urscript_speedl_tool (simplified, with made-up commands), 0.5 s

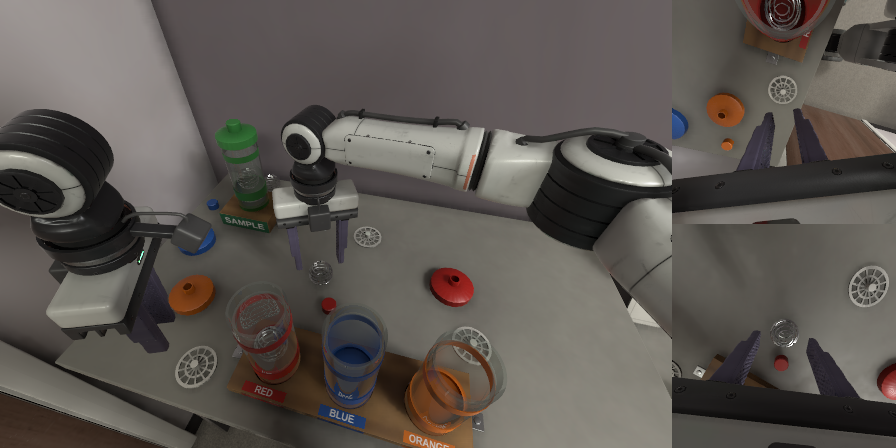R -32 439 341, 0 100 -1, 98 0 21, 70. L -237 371 167, -12 99 -3, 19 0 -98, 29. Base. Head 3 45. Camera 514, 0 71 70, 100 0 0

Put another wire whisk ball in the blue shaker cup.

right: speedl(in_tool([0.000, 0.000, 0.001, -0.01, 0.00, -0.01]), a=5)
right: rq_move(116)
left: speedl(in_tool([0.020, 0.000, 0.177, 0.00, -0.02, -0.02]), a=5)
left: rq_move(196)
set_base([0.000, 0.000, 0.000])
set_head([0.00, 0.00])
